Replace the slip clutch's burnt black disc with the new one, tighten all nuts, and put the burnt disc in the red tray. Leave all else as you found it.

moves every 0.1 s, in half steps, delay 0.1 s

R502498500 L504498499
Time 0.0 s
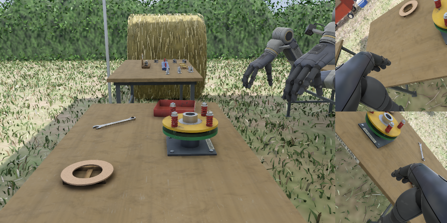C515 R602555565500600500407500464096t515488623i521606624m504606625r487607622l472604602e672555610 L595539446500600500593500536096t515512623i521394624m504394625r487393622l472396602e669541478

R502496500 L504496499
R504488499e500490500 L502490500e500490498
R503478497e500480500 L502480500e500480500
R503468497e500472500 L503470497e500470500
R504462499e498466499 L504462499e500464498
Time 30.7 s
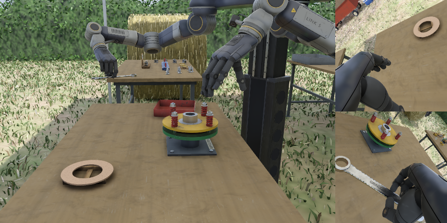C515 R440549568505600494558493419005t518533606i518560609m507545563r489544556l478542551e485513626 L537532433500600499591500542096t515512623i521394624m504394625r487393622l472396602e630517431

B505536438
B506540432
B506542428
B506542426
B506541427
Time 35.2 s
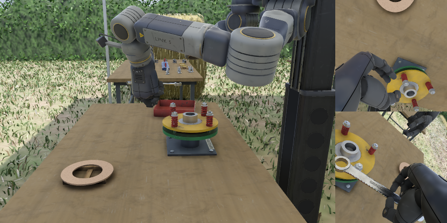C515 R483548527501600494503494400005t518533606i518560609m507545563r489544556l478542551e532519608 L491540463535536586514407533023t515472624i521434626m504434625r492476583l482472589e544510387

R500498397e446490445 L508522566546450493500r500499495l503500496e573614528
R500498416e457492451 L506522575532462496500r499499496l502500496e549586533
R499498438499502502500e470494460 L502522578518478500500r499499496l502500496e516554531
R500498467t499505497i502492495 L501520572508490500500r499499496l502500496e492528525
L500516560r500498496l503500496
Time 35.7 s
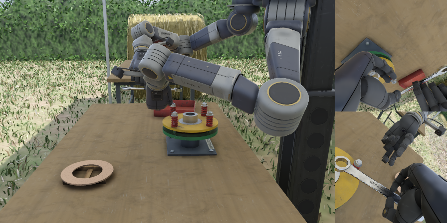C515 R483548501500600494502494400005t518533606i518560609m507545563r489544556l478542551e518516594 L491545481499501600500400501023t515472624i521434626m504434625r492475575l482473583e558534393

L502508534r500498496l503500496
Lr500498497l503500496
Rt500502498i501495497m500500501r500499501l501500501 L504500501r499498497l502500496
Rm500499502r500499502l501499502 Lr499498497l502499496
Lr499498497l502499496
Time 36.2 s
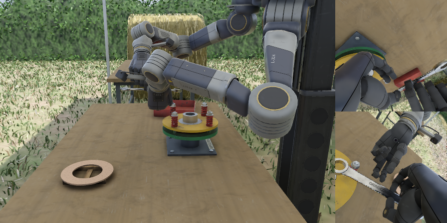C515 R482548500500600493502493400005t517533607i519560608m507545563r489543556l478542551e518516593 L491547490497500600500400500023t515472624i521434626m504434625r492472569l483473577e556536396

Rm500499503r500499502l501499502 Lr499498497l502499496
Lr499497497l502499496
R503500503 Lr499497497l501499496
Lr500497497l501499496
Lr500497497l501499496
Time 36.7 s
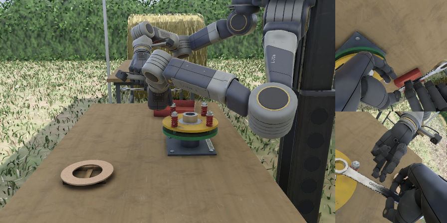C515 R482549500500600493502493400004t517533606i519560608m507544567r490542559l479540554e518516593 L491547490497500600500400500023t515472624i521434626m504434625r491468563l482472571e556536396

R502498501 Lr499497498l501499496
Lr499497498l501499496
L502500510499498502500l501498496
L506500525493496504500l501498497
L509500535489496505500l501498497
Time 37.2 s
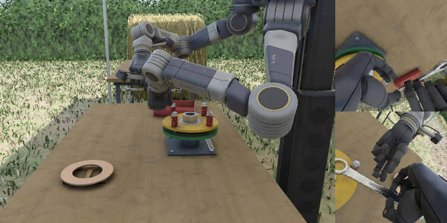C515 R482549500500600493502493400004t517533606i519560608m507544567r490542559l479540554e518517594 L491547490497500600500400500023t515472624i521434626m504434625r490463559l481470565e556536396

L507500535491496506500l500498497
L506500532493496504500l500498497
L503502528l500498497
L503500520l500498497
L502500508l500498497
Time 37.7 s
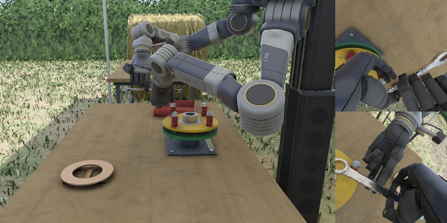C515 R482549500500600493502493400004t517533606i519560608m507544567r490542559l479540554e518517594 L491548499494508600504400508023t515472624i521434626m504434625r490463559l480467560e550535397

Ll500498497
Ll500498497
Ll500498498
Lt500490500i500507500m499507501l500498498
hold
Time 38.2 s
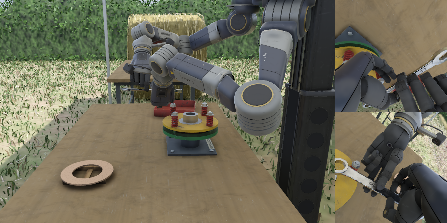C515 R482549500500600493502493400004t517533606i519560608m507544567r490542559l479540554e518517594 L491548500494508600504400508023t515472624i521434626m504434625r490463559l479464556e550535398

Li500507500m500507501
Lt500496500i500509498m501507499
Rt501503497i500495498 Lm501507498
Lm500506498
Rt501505497i501494498m500501498r500500499l500501499 Lt499497499i499506498m500506497
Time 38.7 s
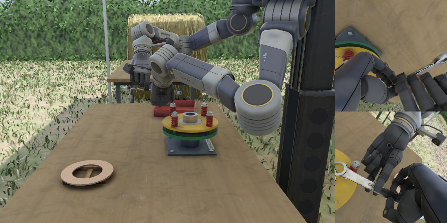C515 R482549500500600493502493400004t517532607i519559608m507544567r490542559l479540554e518517594 L491548500494508600504400508004t515463625i521446625m504444626r490463559l479463555e550535398

Lt499495499i498507498m500506498
Rt500506496i501493497m500500497r500501498l500501498 Lt499493498i498508498m500505498
Lt500491496i499508497m500503498
Lt501488495m500501499
Lt501486494i501505497m500498500
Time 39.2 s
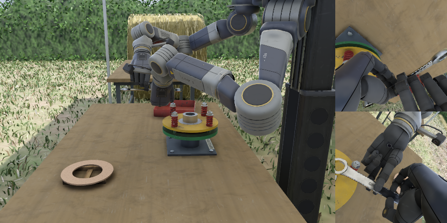C515 R482549500500600493502493400004t518532607i518559608m507544564r490543557l478541552e518516594 L491548500493508599504400508002t514465625i519449625m504448625r490463559l479463555e550535398

hold
Rt500503498i500496498r500500499
Rt500499500i500499500r500500501
Rt500498500i500501500r500500501
Rt500497501i500502499r500500501
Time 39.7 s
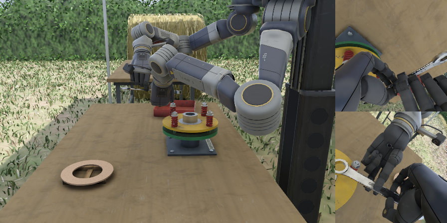C515 R482549500500600493502493400005t518532607i518560609m507544564r490543557l478541551e518516594 L491548500494508599504400508001t515462623i521446624m504445625r490463559l479463555e550535398

Rt500496500i500504499r500500499
Rt499493501i499509500m500500503r500499502l500499501
Rm500500506r500498504l501497503
Rt499497499m500499507r500499504l501498505
Rt500500499m500500506r500500504l500500504
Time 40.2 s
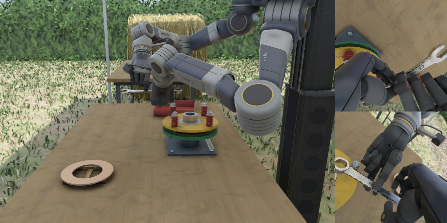C515 R482548500500600493502493400017t517524608i517568608m507544567r490541560l478540553e518516594 L491548500494508600503400508001t515461623i521445625m504444625r490463559l479463555e550535398

Rm499500504r500501503l500500503
Rm499500503r500500502
Rr500500502l501500502
R502486501m500500501
R502466501r500499501l500500502
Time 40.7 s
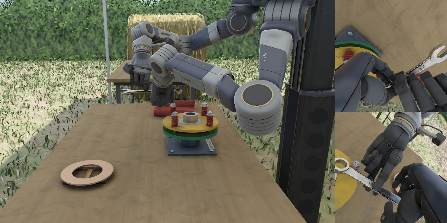C515 R482549500500600493502493400017t517524607i517570608m506543574r490541564l479539558e518516594 L491548500494508600503400508001t515461623i521445625m504444625r490463559l479463555e550535398

R505450511500506500500r500499501l500500501
R505446530500518500500
R508458558502534500500e529478553
R510476584502548500500e555484573
R512488598502556500500
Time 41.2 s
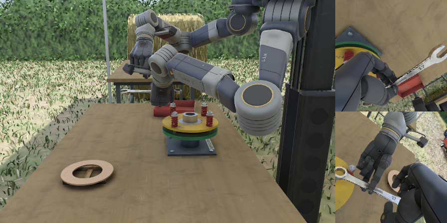C515 R483537507499600494488494401017t517524607i517570608m506543574r490540566l479539559e521511600 L491548500494507600503400508001t515461623i521445625m504444625r490463559l479463555e550535398

R512490602504560499500
R512492600504560499500
R512492598503560497500e577490553
R512492598503560497500e577488547
R512492598503560497500e575490539
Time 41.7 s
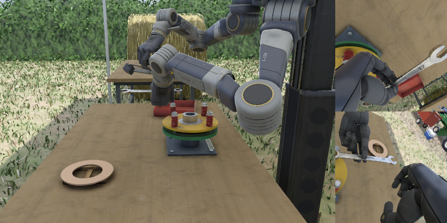C515 R486535535498600497437496423017t517524607i517570608m506543574r490540566l479539559e543510619 L491548500494508600504400508001t515461623i521445625m504444625r490463559l479463555e550535398

R510492599501558498500e571494528
R510492599501558498500e567494523
R509492588501554498500e553492514
R509492570501542498500e540490511
R507494544501528498500
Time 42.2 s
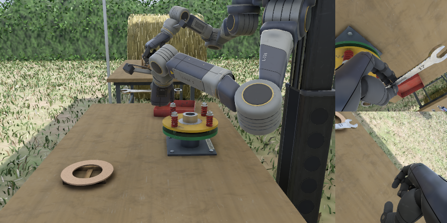C515 R489533562499600499405499468017t517524607i517570608m506543574r490540566l479539559e563509626 L491548500494508600504400508001t515461623i521445625m504444625r490463559l479463555e550535398

R504498517
hold
R501500498
hold
L509500486500510500500
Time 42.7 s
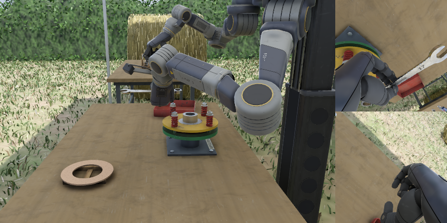C515 R489532568500600500402500480017t517524607i517570608m506543574r490540566l479539559e566508627 L491548500494508599503400508001t515461623i521445625m504444625r490463559l479463555e550535398

L520504462498526500500e505486486
L529508441496542501500e504478481
L536510429496554501500e496474483
L541510422498560500500e488472486
L542510420498562500500e481470488
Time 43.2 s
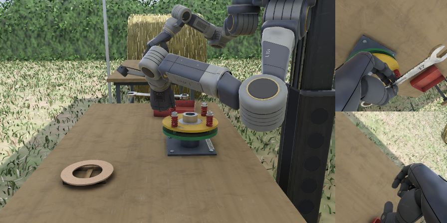C515 R489532568500600500402500480017t517524607i517570608m506543574r490540566l479539559e566508627 L498550489522510597506401509001t515461623i521445625m504444625r490463559l479463555e550531394

L543510422497564503500
L543510424497564503500e471462493
L546510425497562503500e470444487
L546510427497562503500e467422481
L543516430497560503500e466418486
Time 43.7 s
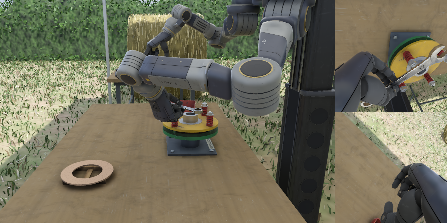C515 R489532568500600500402500480017t517524607i517570608m506543574r490540566l479539559e566508627 L511553466572513568512401506001t515461623i521445625m504444625r490463559l479463554e545521391

L538522437497556505500e468430495
L527530458499542504500e472458505
L511536485499520502500
L502530501
L501514504500502500500
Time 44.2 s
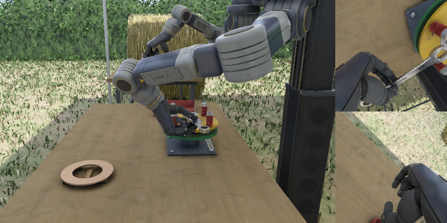C515 R489532568500600500402500480017t517524607i517570608m506543574r490540566l479539559e566508627 L520561451593516532516401502001t515461623i521445625m504444625r490463559l479463554e538507390

hold
L502498500
hold
L499500504
L491504513499500502500
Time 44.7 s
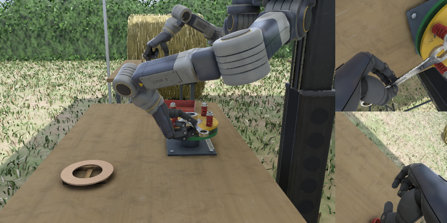C515 R489532568500600500402500480017t517524607i517570608m506543574r490540566l479539559e566508627 L520563452594516531516401502001t515461623i521445625m504444625r490463559l479463554e537508391

L486504520
L489502521
L489500521
L489500521
L494500516
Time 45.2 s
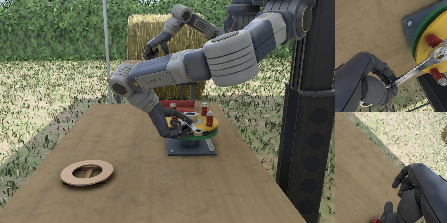C515 R489532568500600500402500480017t517524607i517570608m506543574r490540566l479539559e566508627 L516564457594517531517401503001t514461623i521445625m504444625r490463559l479463554e533509394

L498498507
hold
hold
hold
Lt505487497i499511495m501510494
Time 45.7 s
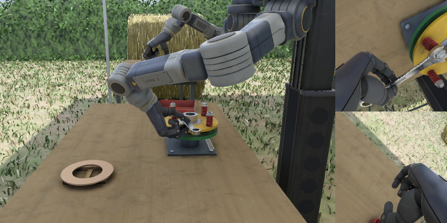C515 R489532568500600500402500480017t517524607i517570608m506543574r490540566l479539559e566508627 L515564458594517531517402503001t514460623i521445625m504444625r490463559l479463554e532509395

Lt506487497
Lt506486497
hold
hold
Lt504485495
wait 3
L513500503500488500500
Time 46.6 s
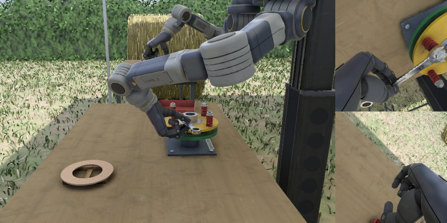C515 R489532568500600500402500480017t517524607i517570608m506543574r490540566l479539559e566508627 L515564458593517531517401503000t516461625i521445625m504446624r490463559l479463554e532509395

L524500506500476500500e535504473
L529498509500472500500e544504469
R504498501 L531496511500474500500e543506473
L537498516500474500500
L537498518500474500500
